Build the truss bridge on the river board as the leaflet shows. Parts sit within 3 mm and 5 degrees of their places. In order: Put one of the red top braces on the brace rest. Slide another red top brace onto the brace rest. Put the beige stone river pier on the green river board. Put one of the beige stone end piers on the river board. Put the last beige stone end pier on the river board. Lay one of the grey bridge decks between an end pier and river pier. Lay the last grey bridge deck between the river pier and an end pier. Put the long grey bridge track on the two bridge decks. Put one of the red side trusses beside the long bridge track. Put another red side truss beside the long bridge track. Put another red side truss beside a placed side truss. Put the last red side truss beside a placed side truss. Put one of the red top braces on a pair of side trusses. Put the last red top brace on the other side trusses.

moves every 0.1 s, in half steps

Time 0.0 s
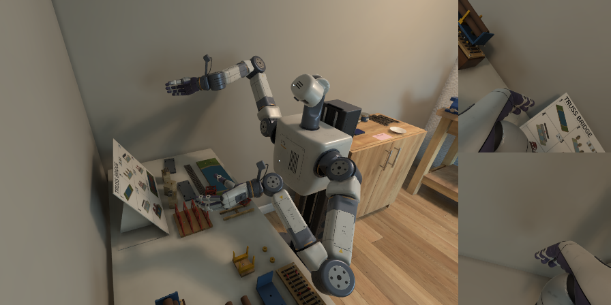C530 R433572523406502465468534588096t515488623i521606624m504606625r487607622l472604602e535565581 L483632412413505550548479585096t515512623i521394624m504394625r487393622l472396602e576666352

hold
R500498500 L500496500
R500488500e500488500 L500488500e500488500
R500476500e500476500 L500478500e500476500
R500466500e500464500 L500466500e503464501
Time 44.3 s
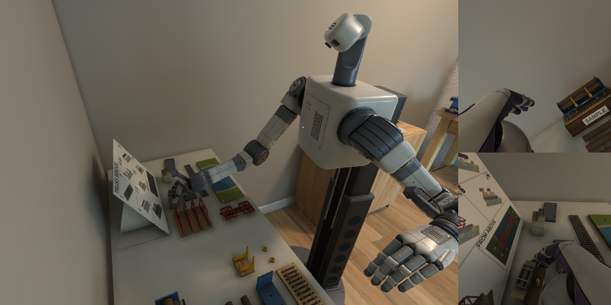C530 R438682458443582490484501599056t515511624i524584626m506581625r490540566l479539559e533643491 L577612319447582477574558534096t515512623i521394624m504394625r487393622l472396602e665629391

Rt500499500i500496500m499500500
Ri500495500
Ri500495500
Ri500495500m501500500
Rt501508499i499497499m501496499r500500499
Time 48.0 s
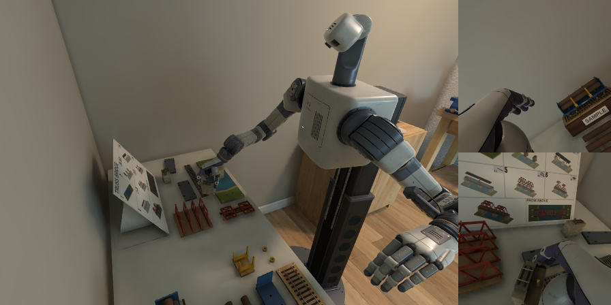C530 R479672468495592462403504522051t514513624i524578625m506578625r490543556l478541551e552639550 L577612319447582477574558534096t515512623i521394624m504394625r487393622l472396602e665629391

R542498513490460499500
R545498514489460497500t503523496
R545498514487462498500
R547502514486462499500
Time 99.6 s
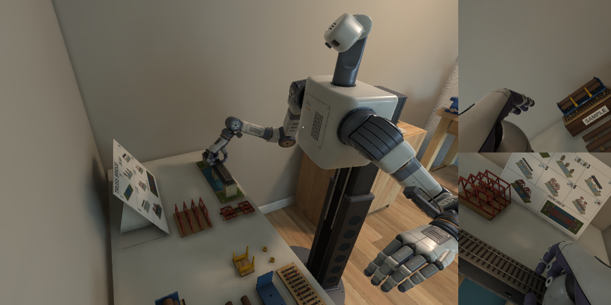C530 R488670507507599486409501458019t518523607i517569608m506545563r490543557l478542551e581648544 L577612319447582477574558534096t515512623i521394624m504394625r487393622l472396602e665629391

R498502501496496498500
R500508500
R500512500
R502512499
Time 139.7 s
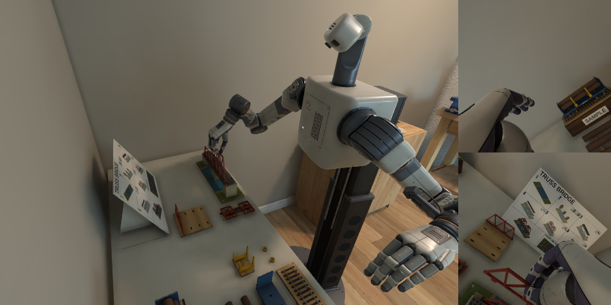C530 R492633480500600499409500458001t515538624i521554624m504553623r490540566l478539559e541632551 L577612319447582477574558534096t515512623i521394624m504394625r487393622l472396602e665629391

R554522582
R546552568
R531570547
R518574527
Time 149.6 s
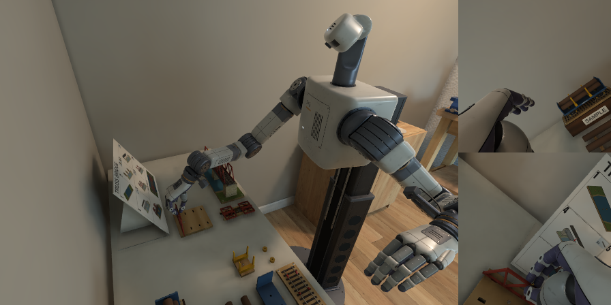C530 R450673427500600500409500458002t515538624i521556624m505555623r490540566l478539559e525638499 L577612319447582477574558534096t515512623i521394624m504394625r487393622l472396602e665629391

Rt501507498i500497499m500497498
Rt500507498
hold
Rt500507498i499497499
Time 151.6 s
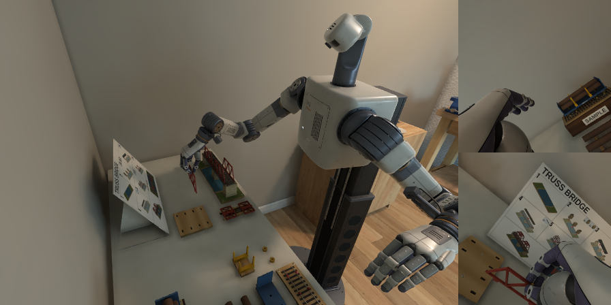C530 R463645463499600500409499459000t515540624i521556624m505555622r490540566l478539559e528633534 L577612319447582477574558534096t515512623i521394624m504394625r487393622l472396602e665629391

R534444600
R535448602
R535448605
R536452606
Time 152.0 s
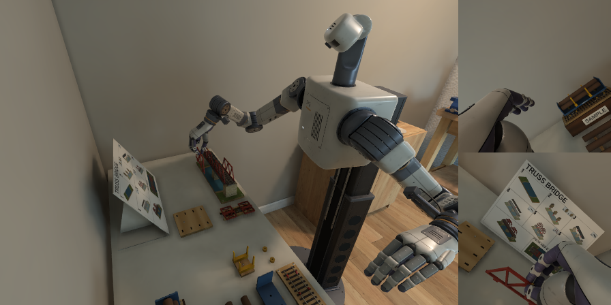C530 R470634483499600500409499458000t515540624i521556624m505555622r490540566l478539559e535628551 L577612319447582477574558534096t515512623i521394624m504394625r487393622l472396602e665629391

R537458605
R537468608
R538478610
R538496610
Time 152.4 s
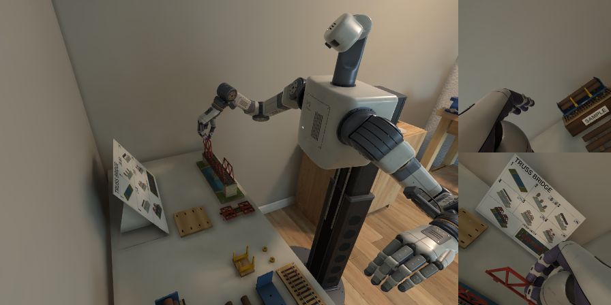C530 R477627505500600500409500458000t515540624i521556624m505555622r490540566l478539559e549619568 L577612319447582477574558534096t515512623i521394624m504394625r487393622l472396602e665629391

R537518605500498500500e608482551
R532548592
R525578576
R516594553
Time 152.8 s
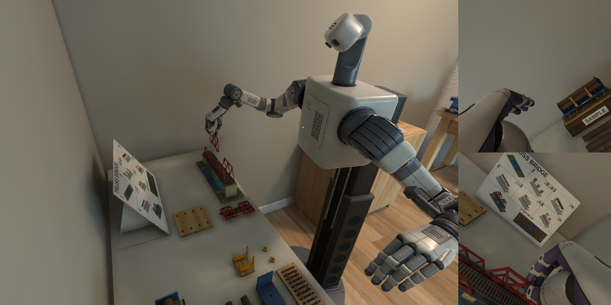C530 R483633522499600499410499457000t515540624i521556624m505555622r490540566l478539559e570620574 L578612320447582477574558534096t515512623i521394624m504394625r487393622l472396602e665629391

R510592529
R505576513
R502552503
R500528500
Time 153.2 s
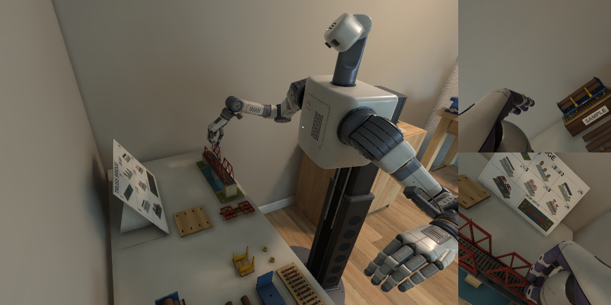C530 R485651528500600499409500458000t515540624i521556624m505555622r490540566l478539559e579625571 L577612319447582477574558534096t515512623i521394624m504394625r487393622l472396602e665629391

R500510500
hold
hold
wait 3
R499498498
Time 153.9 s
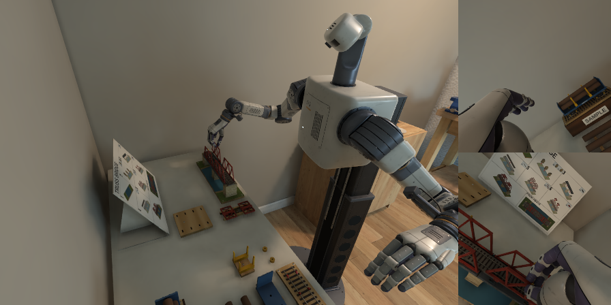C530 R485652528500600500409500458000t515540624i521556624m505555622r490540566l478539559e579626571 L577612319447582477574558534096t515512623i521394624m504394625r487393622l472396602e665629391

hold
hold
hold
R498500501499498498500
R498500501498496497500
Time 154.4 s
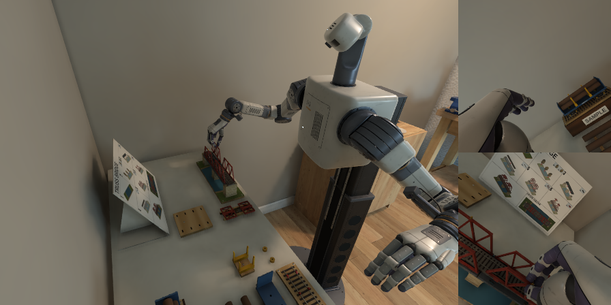C530 R485652528500600499410500457000t515540624i521556624m505555622r490540566l478539559e579625571 L578612319447582477574558534096t515512623i521394624m504394625r487393622l472396602e665629391

R498500501496496493500
R498500501496496493500
R499504503497496495500
R501508502
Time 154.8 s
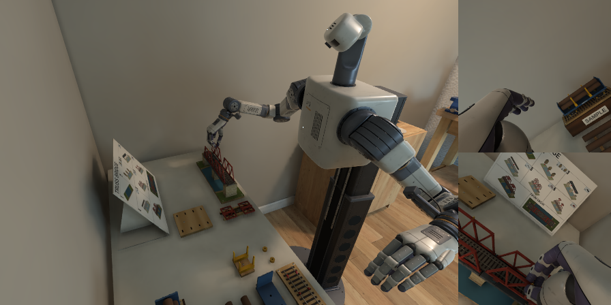C530 R485652528504600497411502455000t515540624i521556624m505555622r490540566l478539559e577624572 L577612319447582477575558534096t515512623i521394624m504394625r487393622l472396602e665629391

R500510500
R500512500
R500510500
R500508500
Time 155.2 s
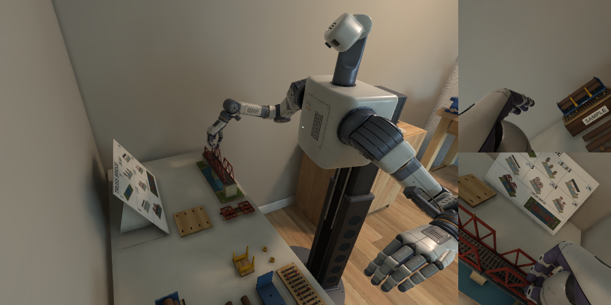C530 R485654528504600497411502454000t515540624i521556624m505555622r490540566l478539559e577625571 L577612319447582477574558534096t515512623i521394624m504394625r487393622l472396602e665629391

R500506500
R500506500
R500508500
R500512500
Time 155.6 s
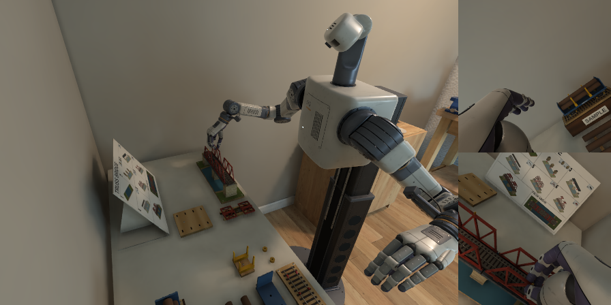C530 R485656528504600497411502454000t515540624i521556624m505555622r490540566l478539559e578625571 L577612319447582477574558534096t515512623i521394624m504394625r487393622l472396602e665629391

R500510500
hold
hold
Rt500505498i500498499m500498499
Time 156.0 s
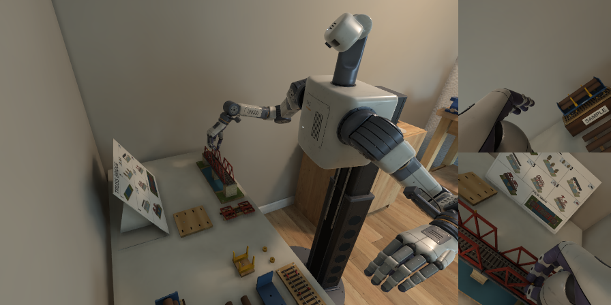C530 R485657528504600497411502454000t515540624i521556624m505555622r490540566l478539559e578626571 L578612319447582477574558534096t515512623i521394624m504394625r487393622l472396602e665629391

Rt500501500i500499500m500499500
Rt500499500i500501500m500501500
Rt500497500i500503500m500504500
Rt500494500i500506500m500506500
Rt500478500i501520501m500520502
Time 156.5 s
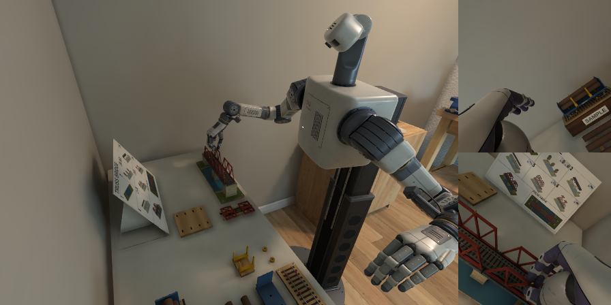C530 R485657528504600497411502454006t515537624i521559624m505558623r490540566l478539559e578626571 L577612319447582477574558534096t515512623i521394624m504394625r487393622l472396602e665629391

Rt500469500i501528502m500526503
Rt500466500i502534501m501529503
Ri502521500m501522501
Ri501511499m501515499
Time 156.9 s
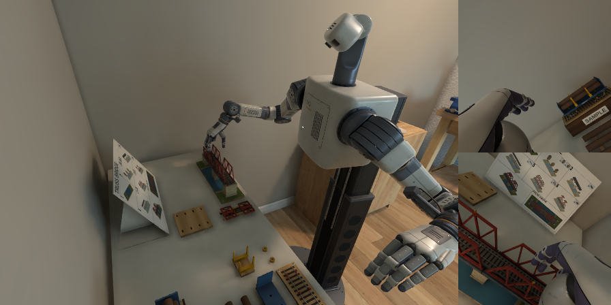C530 R485657528504600497411502454074t515502625i523593626m506589626r490540566l478539559e578626571 L578612319447582477574558534096t515512623i521394624m504394625r487393622l472396602e665629391

Rm501510499
Ri500501500m501507499
hold
hold
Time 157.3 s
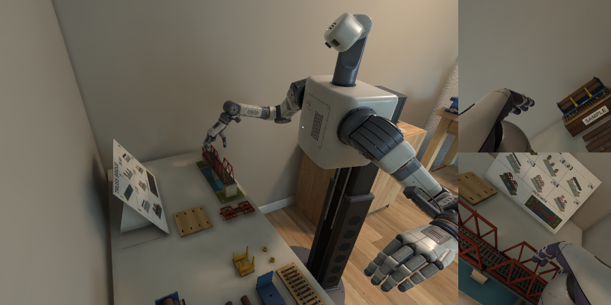C530 R485657528504600497411502454084t515498624i523596625m507598625r490540566l478539559e578626571 L577612319447582477574558534096t515512623i521394624m504394625r487393622l472396602e665629391

R500498500
R500488500
R499474498m500501500
R498456497m499500500
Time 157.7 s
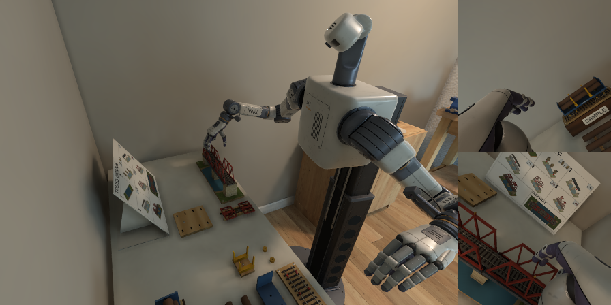C530 R485655528504600497411502454084t515498624i523596626m507599625r490540566l478539559e578625571 L578612319447582477574558534096t515512623i521394624m504394625r487393622l472396602e665629391

R500446488m500499500
R506454462m500498500
R512468433502500499500
R517484405m500498501e461516483
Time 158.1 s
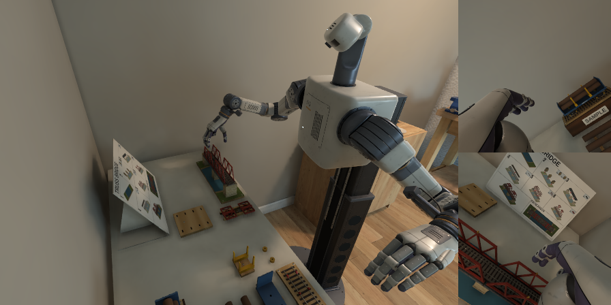C530 R486646521504600497411503454083t515498624i523596626m507597625r490540566l478539559e573623573 L578612320447582477574558534096t515512623i521394624m504394625r487393622l472396602e665629391

R519496392501502502500e455530470
R521506384m500499500e456542459
R520512387501502502500e452546449
R521516389501502502500e453550437
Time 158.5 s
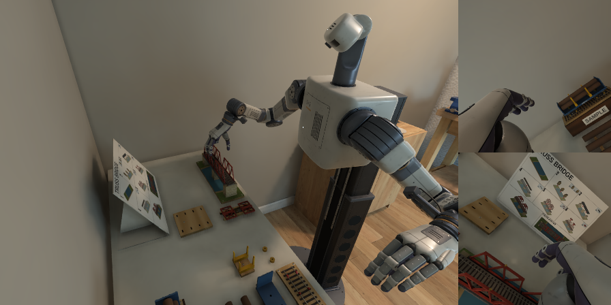C530 R490646499503600498410502456083t515498624i523596626m506596625r490540566l478539559e563630565 L577612319447582477575558534096t515512623i521394624m504394625r487393622l472396602e665629391

R521520389e457554428
R523522388501502502500
R521526389
R521530391501502502500
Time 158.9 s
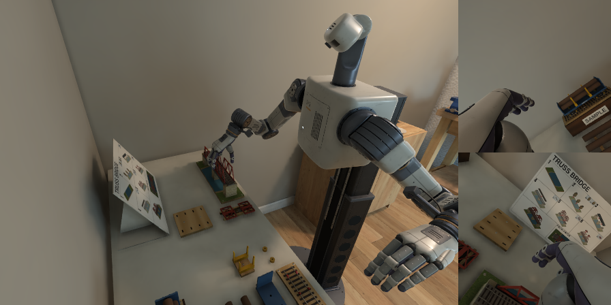C530 R495651476502600499410502457083t515498624i523596626m506596625r490540566l478539559e555641549 L577612319447582477575558534096t515512623i521394624m504394625r487393622l472396602e665629391

R522536393
R521544396499502503500
R519552400499502503500
R517566409
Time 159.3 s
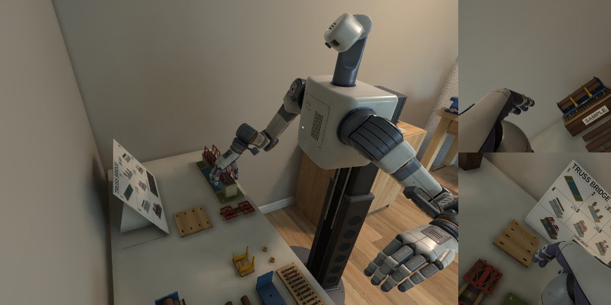C530 R499659455501600499409501458083t515498624i523596626m506596625r490540566l478539559e553649532 L577612319447582477575558534096t515512623i521394624m504394625r487393622l472396602e665629391

R515576422501502502500
R513580442
R509576463
R504558484
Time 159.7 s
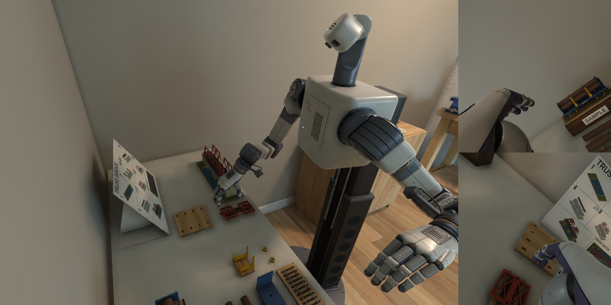C530 R501675442500600500409500459083t515498624i523596626m506596625r490540566l478539559e558653523 L577612319447582477575558534096t515512623i521394624m504394625r487393622l472396602e665629391

R501536495
R500518500
hold
R500500500
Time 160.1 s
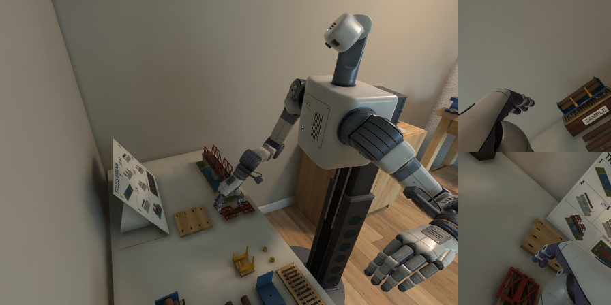C530 R501680442500600500409500459083t515498624i523596626m506596625r490540566l478539559e560654523 L577612319447582477574558534096t515512623i521394624m504394625r487393622l472396602e665629391

hold
hold
hold
hold
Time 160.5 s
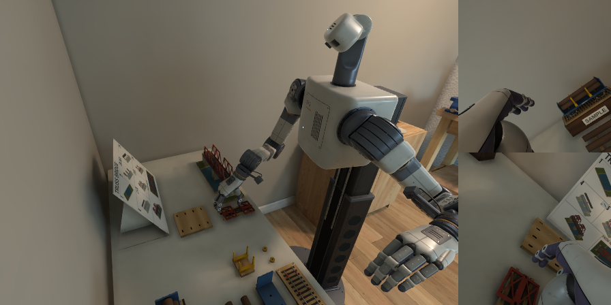C530 R501680442500600500409500459083t515498624i523596626m506596625r490540566l478539559e560654523 L577612319447582477574558534096t515512623i521394624m504394625r487393622l472396602e665629391

hold
hold
hold
hold
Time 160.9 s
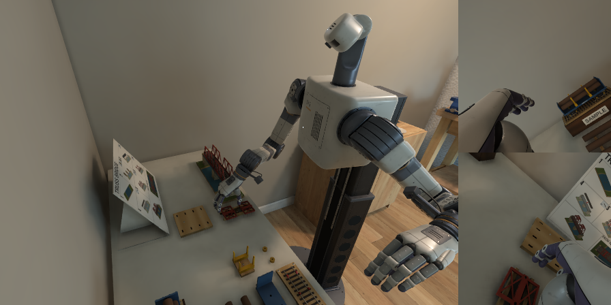C530 R501679442500600500409500459083t515498624i523596626m506596625r490540566l478539559e560654523 L577612319447582477574558534096t515512623i521394624m504394625r487393622l472396602e665629391

hold
hold
hold
hold
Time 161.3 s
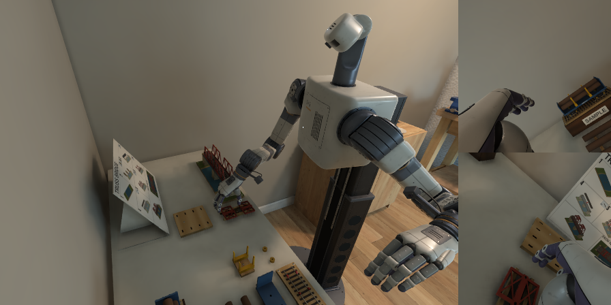C530 R501679442500600500409500459083t515498624i523596626m506596625r490540566l478539559e560654523 L577612319447582477574558534096t515512623i521394624m504394625r487393622l472396602e665629391

hold
hold
hold
hold
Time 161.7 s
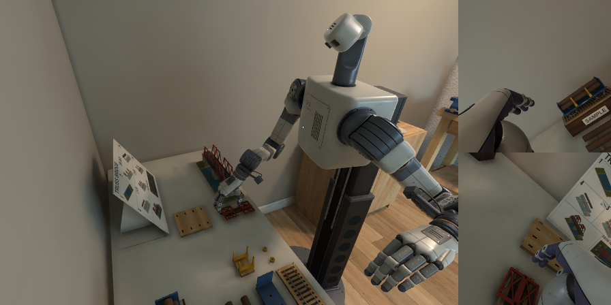C530 R501679442500600500409500459083t515498624i523596626m506596625r490540566l478539559e560654523 L577612319447582477574558534096t515512623i521394624m504394625r487393622l472396602e665629391

hold
hold
hold
hold
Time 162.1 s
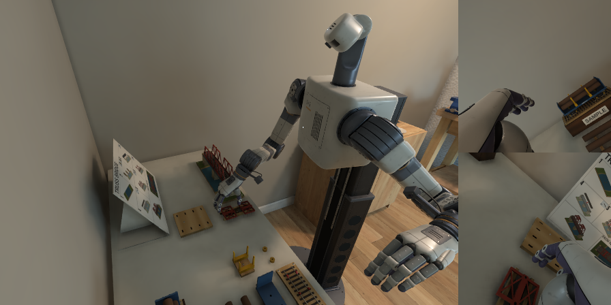C530 R501679442500600500409500459083t515498624i523596626m506596625r490540566l478539559e560654523 L577612319447582477574558534096t515512623i521394624m504394625r487393622l472396602e665629391

R500508500t500505500i500496500m500495500
R500518500500502500500
R500532500i500496500m500495500
R500540500t500504500i500496500m500495500
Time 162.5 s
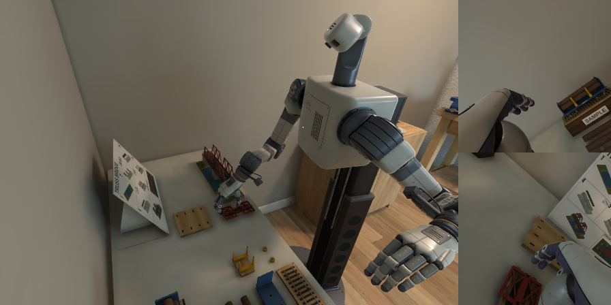C530 R501683441500600500408500460074t515503624i523592626m506591625r490540566l478539559e561654523 L577612319447582477574558534096t515512623i521394624m504394625r487393622l472396602e665629391

R500538500t500504500i500496500m500495500
R500526500t500504500i500496500m500495500
R500512500t500504500i501496500m500495500
Rt500504500i501496500m500495500
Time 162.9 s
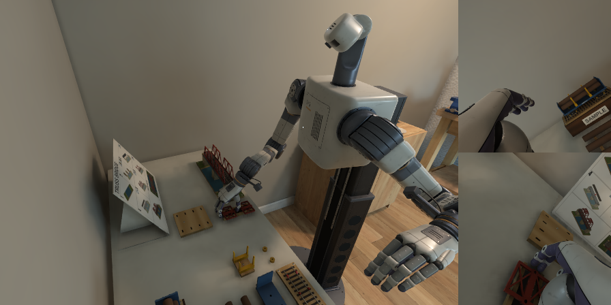C530 R501688442500600500408500460064t515507624i523587625m506585625r490540566l478539559e563654524 L577612319447582477574558534096t515512623i521394624m504394625r487393622l472396602e665629391

Rt500504500i500496500m500495500
Rt500504500i500495500m500495500
Rt500504500i500495500m500495500
Rt500504500i500495500m500495500
